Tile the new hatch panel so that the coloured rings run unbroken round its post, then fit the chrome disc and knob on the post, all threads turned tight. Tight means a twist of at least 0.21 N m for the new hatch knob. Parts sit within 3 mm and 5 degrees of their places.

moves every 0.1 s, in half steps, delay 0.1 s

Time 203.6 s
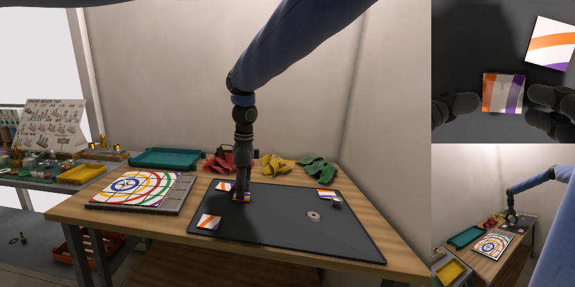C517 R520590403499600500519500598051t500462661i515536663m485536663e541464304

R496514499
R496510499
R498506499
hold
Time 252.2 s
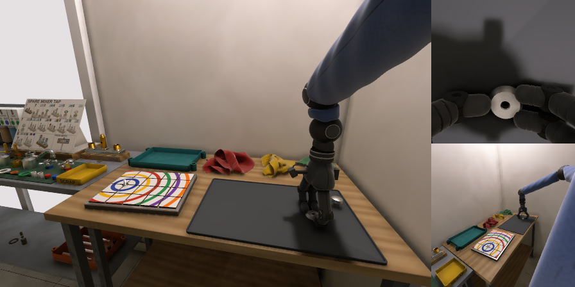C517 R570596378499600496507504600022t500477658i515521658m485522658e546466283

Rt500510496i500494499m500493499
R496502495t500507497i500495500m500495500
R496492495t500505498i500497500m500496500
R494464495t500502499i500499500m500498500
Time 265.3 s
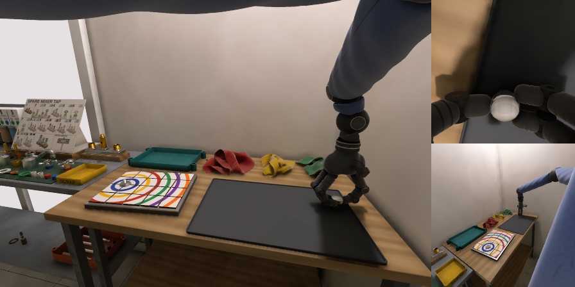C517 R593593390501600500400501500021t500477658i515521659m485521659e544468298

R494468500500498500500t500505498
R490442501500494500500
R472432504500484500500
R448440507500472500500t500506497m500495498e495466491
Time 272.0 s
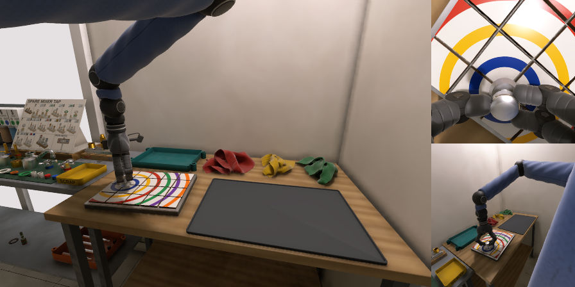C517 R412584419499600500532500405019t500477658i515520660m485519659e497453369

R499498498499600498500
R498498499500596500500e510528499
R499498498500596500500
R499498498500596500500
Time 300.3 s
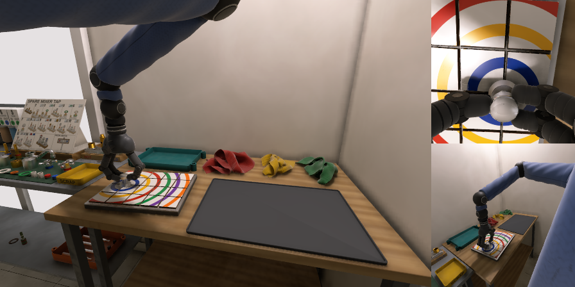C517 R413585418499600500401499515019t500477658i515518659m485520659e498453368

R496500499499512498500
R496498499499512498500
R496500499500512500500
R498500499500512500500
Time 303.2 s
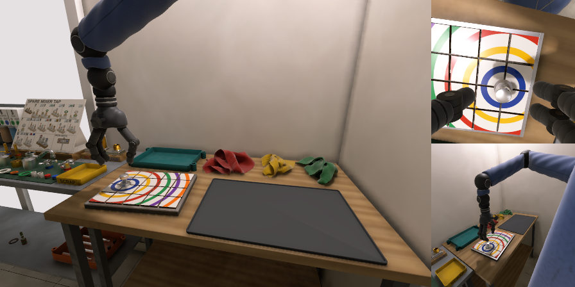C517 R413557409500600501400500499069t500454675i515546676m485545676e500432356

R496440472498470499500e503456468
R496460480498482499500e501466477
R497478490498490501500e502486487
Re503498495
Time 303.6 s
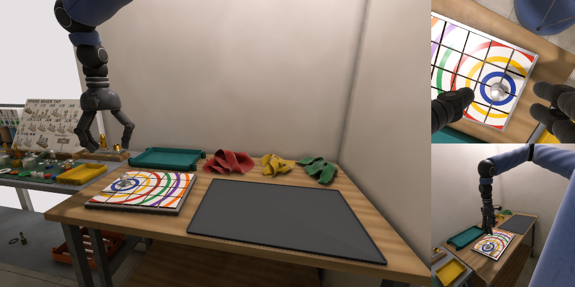C517 R412546403500600501402500480070t500453675i515546676m485545676e500424350

hold
hold
hold
hold
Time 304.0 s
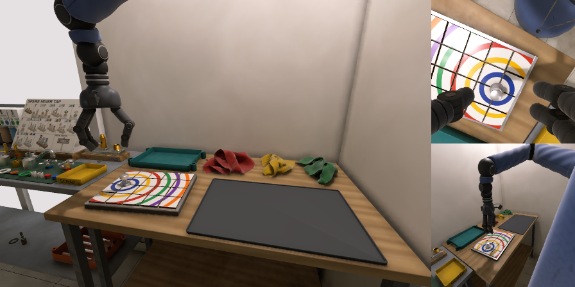C517 R412545403500600500402500479070t500453675i515546676m485545676e500424350

hold
hold
hold
hold
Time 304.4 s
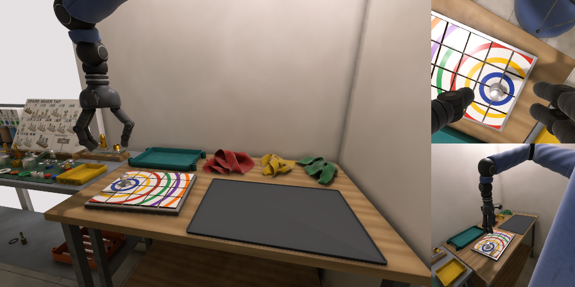C517 R412545403500600500402500479070t500453675i515546676m485545676e500424350

hold
hold
hold
hold
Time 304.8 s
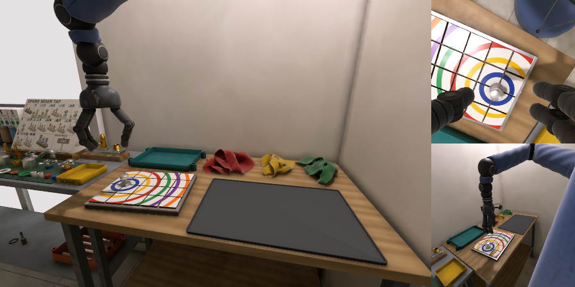C517 R412545403500600500402500479070t500453675i515546676m485545676e500424350

done
